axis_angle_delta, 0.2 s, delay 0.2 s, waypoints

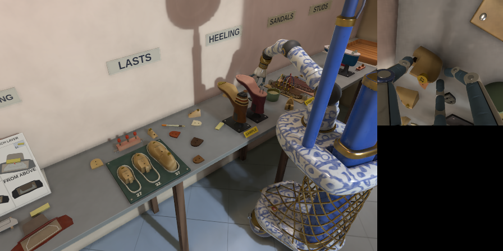R 691 -7 37, 6 23 -97, -96 -24 -12, 52, tips 0 -67 147, 15 9 147, -15 9 147. Base. Camera -749 881 922, 78 -20 -59, -29 -96 -5

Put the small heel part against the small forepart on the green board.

position: -0.1 -0.1 -0.5; rotation: 0.20 -0.44 -0.87 0.4; gripper: 5.3; thumb: 0.0 0.0 0.0; index: 0.0 0.0 0.0; middle: 0.0 0.0 0.0
base: 0.0 0.0 0.0
